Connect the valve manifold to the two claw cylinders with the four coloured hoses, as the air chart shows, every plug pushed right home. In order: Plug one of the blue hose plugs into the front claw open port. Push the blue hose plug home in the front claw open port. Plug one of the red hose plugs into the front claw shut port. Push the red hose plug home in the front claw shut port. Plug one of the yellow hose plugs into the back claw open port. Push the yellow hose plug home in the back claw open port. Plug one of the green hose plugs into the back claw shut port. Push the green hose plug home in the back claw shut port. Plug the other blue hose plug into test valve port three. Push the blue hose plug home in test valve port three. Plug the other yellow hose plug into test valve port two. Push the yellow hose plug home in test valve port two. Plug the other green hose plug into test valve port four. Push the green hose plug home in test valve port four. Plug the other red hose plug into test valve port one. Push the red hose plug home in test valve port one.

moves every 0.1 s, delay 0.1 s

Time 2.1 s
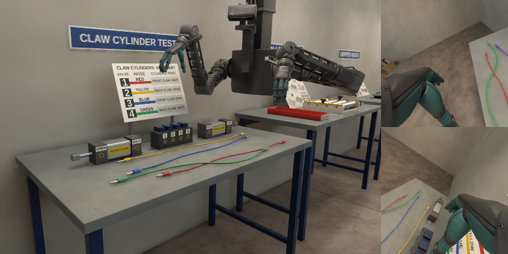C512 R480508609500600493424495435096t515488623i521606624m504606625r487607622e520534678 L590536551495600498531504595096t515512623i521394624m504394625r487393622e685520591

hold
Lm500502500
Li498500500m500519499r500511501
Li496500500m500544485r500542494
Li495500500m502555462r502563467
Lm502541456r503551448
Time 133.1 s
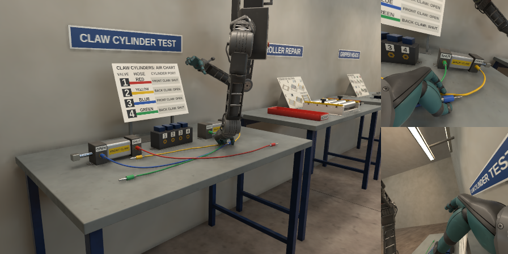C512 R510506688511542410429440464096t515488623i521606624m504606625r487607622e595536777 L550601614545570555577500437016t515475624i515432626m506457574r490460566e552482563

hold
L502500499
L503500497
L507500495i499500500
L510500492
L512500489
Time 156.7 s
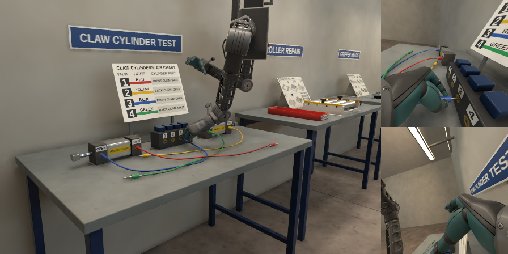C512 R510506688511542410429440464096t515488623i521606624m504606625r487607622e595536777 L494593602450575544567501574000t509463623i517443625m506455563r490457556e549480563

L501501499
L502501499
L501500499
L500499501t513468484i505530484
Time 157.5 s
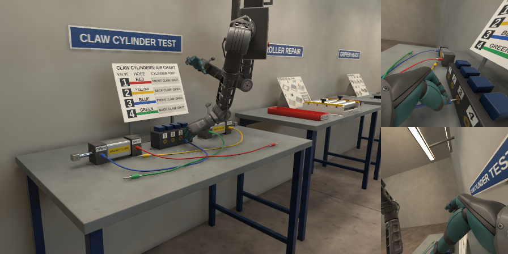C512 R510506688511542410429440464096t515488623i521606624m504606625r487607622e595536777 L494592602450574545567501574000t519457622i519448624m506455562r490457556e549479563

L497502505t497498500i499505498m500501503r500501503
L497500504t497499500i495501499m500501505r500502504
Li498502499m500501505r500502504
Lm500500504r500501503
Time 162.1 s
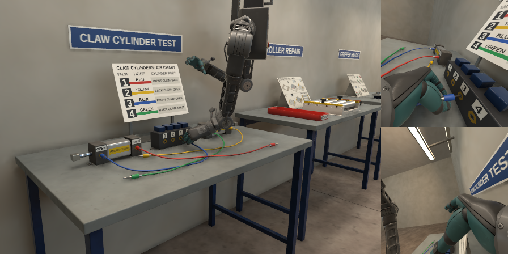C512 R510506688511542410429440464096t515488623i521606624m504606625r487607622e595536777 L495596600450567556575501566006t515469624i516440626m506456574r490460566e551482563

Lt501486495i502515494m500500498r500499498
Lt502476491i504523489m500500497r500500497
L500500500499499499500t503472489i505526488m500500497r500500497
L500498500497499497500m500500497r500500497
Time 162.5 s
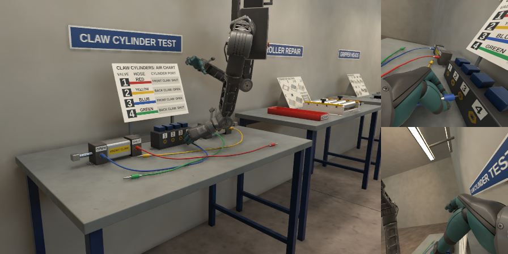C512 R510506688511542410429440464096t515488623i521606624m504606625r487607622e595536777 L495596600450567556575501566003t515468624i516443625m506456572r490459564e551482563

L500496501495499496500m500500497r500500497
L500496501494499495500t503476491i505523490m500500497r500500497
L500498501496499496500t502484495i503515494m500500497r500500497
Lt501488497i502512496m500500497r500499497
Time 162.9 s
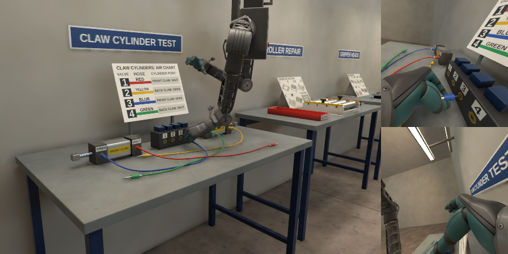C512 R510506688511542410429440464096t515488623i521606624m504606625r487607622e595536777 L495595600453573550574501567003t515467624i516443625m507456569r490460561e550479563

Lm500500497r500499497
Lm500500497
Lm500500497r500499498
hold
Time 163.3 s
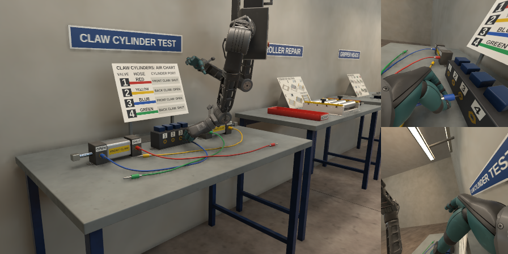C512 R510506688511542410429440464096t515488623i521606624m504606625r487607622e595536777 L495594600454574549574501567004t515468624i516443625m507456565r490459557e549479563

hold
L499501502t502485495i503514495m500499499r500499500
L497502504i503515494
L496502505
L495501505t502482493i502518492
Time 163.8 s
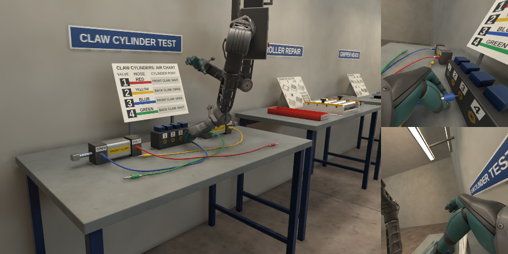C512 R510506688511542410429440464096t515488623i521606624m504606625r487607622e595536777 L495595601454574549574501568004t515467624i517442626m507455563r490457556e549479563

L495499506t503479492i503521491
L495498507t504475490i504524489
L495498507t505473489i505527487
L495499507t505470487i506530484
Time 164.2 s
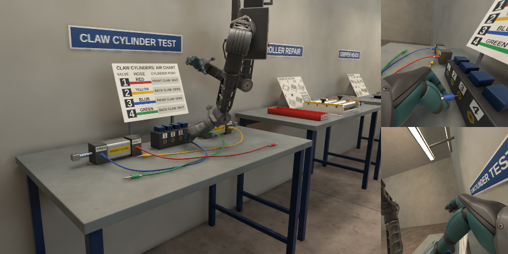C512 R510506688511542410429440464096t515488623i521606624m504606625r487607622e595536777 L494595602454574549574501568003t514466624i517443625m507455563r490457556e549480563

Lt505469486i505531483
hold
hold
hold
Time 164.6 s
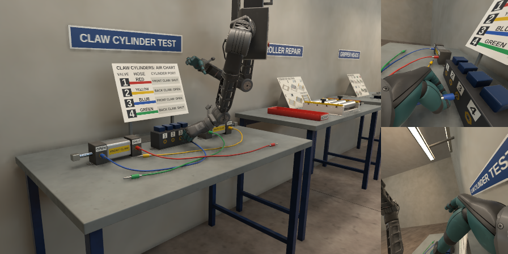C512 R510506688511542410429440464096t515488623i521606624m504606625r487607622e595536777 L494595602454574549574501568002t515466624i516443625m507455563r490457556e549480563

hold
L499500501t502484494i503517493
L500500500t500501500i500501500
L500500500t500502500i500498500
L501500499t500503500i500496500
L503499497t500503500
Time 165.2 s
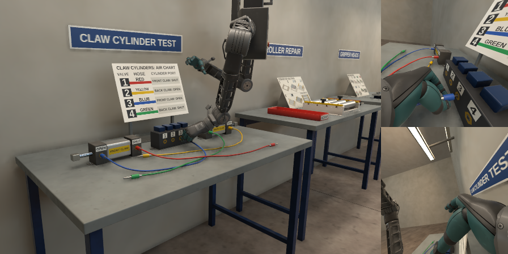C512 R510506688511542410429440464096t515488623i521606624m504606625r487607622e595536777 L494595602454574549574501568006t514468624i516441626m507455563r490457556e549480563

L505498494t500502500
L507498493t500501500i499498500m500500502r500501502
L506498493i499498500m500502506r500501505
L504499496m500501504r500501505
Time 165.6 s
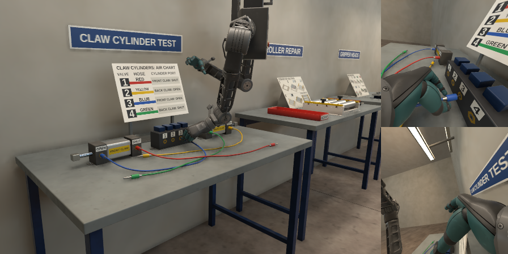C512 R510506688511542410429440464096t515488623i521606624m504606625r487607622e595536777 L496594600454574549574501567010t514471624i516438625m507455564r490458557e549478562

Lt501500501i500499500m500501507r500501506
Li500499500r500501505
Lt501496500i501505500m499500506r500501504
Lt500495500i500505500
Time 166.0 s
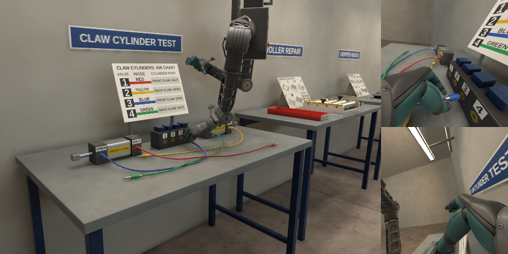C512 R510506688511542410429440464096t515488623i521606624m504606625r487607622e595536777 L497594599454574549574501567010t515471625i515436625m507457571r490459564e549478562

Lt500495500i500505500
Lt500496500i500505500m500500501
Lt500496500i501505500
Lt500495500i501505500
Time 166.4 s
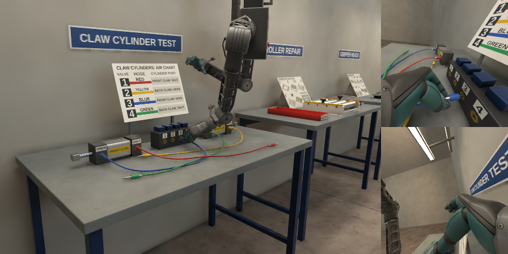C512 R510506688511542410429440464096t515488623i521606624m504606625r487607622e595536777 L497594599454574549574501567002t515466624i516442626m506456574r490460566e549478562

Lt500497499i501504499
Lt501487496i502514495m500500498r500500498
Lt502478492i504522491m500500497r500500497
Lt502475490i504525489m500500497
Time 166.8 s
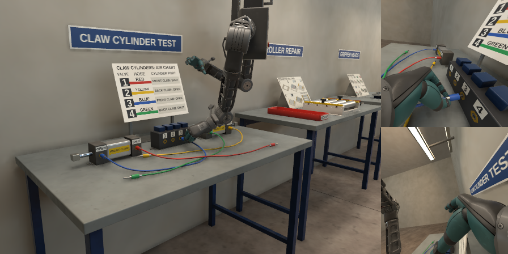C512 R510506688511542410429440464096t515488623i521606624m504606625r487607622e595536777 L497594599454574549574501567000t515464625i516445626m506456573r490459565e549478562

Lm500500497r500500497
L498499503m500500497r500500497
L496499506t502476490i504524489m500500497
L493499508m500500497r500499497
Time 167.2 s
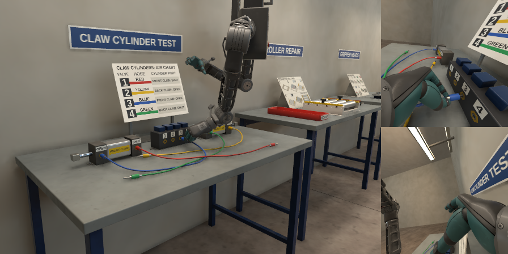C512 R510506688511542410429440464096t515488623i521606624m504606625r487607622e595536777 L497594599454574549574501568000t515463625i517445626m506456569r490459560e549478562

L492499509
Lm500500497r500499497
L493499508
Lm500500497r500499498
hold
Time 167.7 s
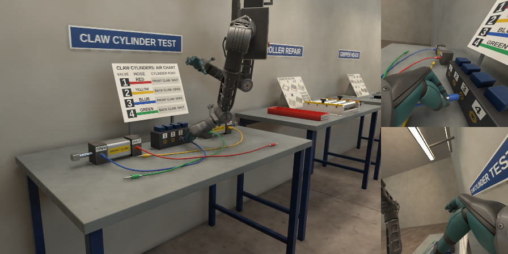C512 R510506687511541410429440464096t515488623i521606624m504606625r487607622e595536777 L496594600455575548573501568000t513463624i516445626m506456564r490458556e549478562

hold
L492499509m500499498r500499499
L490499511
L488499513
L488499514
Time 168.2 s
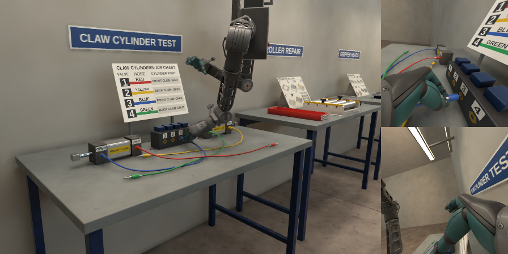C512 R510506687511541410429440464096t515488623i521606624m504606625r487607622e595536777 L496594600455575548573501568000t512462624i516445626m506455562r490457555e549478562

L486499516
L485499517
hold
hold
